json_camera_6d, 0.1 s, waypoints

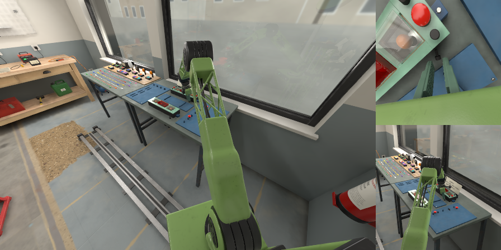R 7 -237 1202, 16 68 72, 42 61 -67, 21. Base. Head -16 42. Camera 1474, 0 -74 -67
{"arm": {"position": [0.007, -0.237, 1.202], "rotation": [0.895, -0.408, 0.182, 0.416, 0.611, -0.674], "gripper": 0.021}, "base": [0.000, 0.000, 0.000], "head": [-0.279, 0.734]}

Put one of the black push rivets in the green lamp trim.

{"arm": {"position": [0.008, -0.231, 1.209], "rotation": [0.894, -0.409, 0.182, 0.416, 0.611, -0.673], "gripper": 0.021}, "base": [0.000, 0.000, 0.000], "head": [-0.289, 0.733]}
